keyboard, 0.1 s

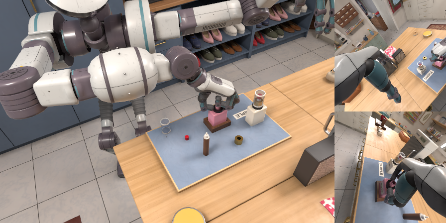R 124 639 641, 2 100 0, 100 -2 -4, 16, tips 24 32 134, 26 82 135, 9 56 79. L 395 372 745, 0 100 0, -13 0 99, 119, tips 21 14 152, 30 -130 154, 6 -130 154. Camera 1606, -6 70 71, 100 8 0

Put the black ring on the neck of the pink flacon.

R> x15 thumb -1 -1 0 index 0 2 0
